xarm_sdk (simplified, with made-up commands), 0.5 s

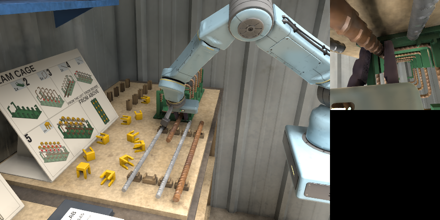R 570 -49 41, 0 -51 -86, 100 0 0, 23. Base. Camera 376 880 468, 24 -89 -39, -97 -26 0
arm.set_servo_cartesian([570.2, -49.1, 41.3, 179.7, 30.5, 89.6])
arm.set_gripper_position(273)
base.move(0.0, 0.0, 0.0)

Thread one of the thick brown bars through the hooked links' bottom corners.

arm.set_servo_cartesian([573.1, -48.4, 41.1, 179.9, 30.6, 89.6])
base.move(-0.1, 0.0, 0.0)
